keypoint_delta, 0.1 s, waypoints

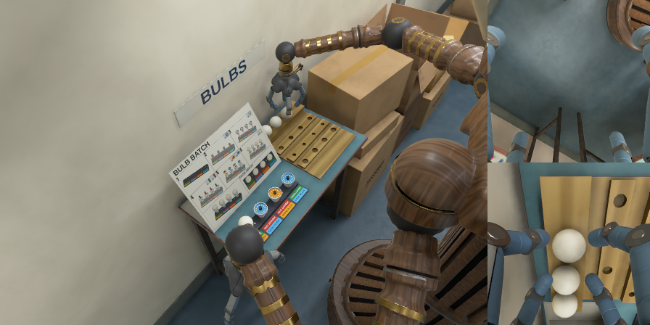R 71 1117 1202, -1 100 0, 8 0 -100, 74, tips 0 -46 178, 47 0 179, 0 47 178, -47 0 179. L -75 959 315, 0 100 0, 67 0 75, 195, tips 0 110 179, 110 0 179, 0 -110 179, -110 0 179. Base. Camera 1219, -9 78 62, 99 11 0

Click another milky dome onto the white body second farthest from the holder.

R501500498498499506499500497i500500500m500501500r500500500 L501500500499500499499499499 B500500500
